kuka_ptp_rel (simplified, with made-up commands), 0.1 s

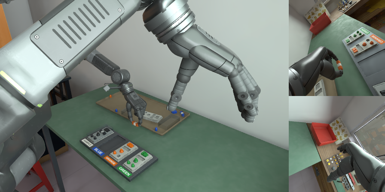R joints 119 32 -79 75 -101 92 -138, 579 -179 472, 0 0 -100, 100 0 0, 96, tips 15 -12 123, 21 106 124, 4 106 125, -13 107 122, -28 104 102. L joints 81 97 -103 122 94 -29 -19, 342 352 82, 0 -9 -100, -82 57 -5, 22, tips 15 -20 125, 15 -72 126, 7 -43 65, -9 -41 57, -21 -40 52. Torso joints 254. Base. Camera 529 -522 661, -14 88 -45, 99 14 -3

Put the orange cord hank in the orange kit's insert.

L: PTP_REL {A1 -1.05, A2 -1.88, A3 -0.04, A4 2.41, A5 -5.65, A6 1.17, A7 7.64}
L: GRIP(7.7)
L: SET_middle({middle_x 0.0, middle_y -1.0, middle_z -1.5})
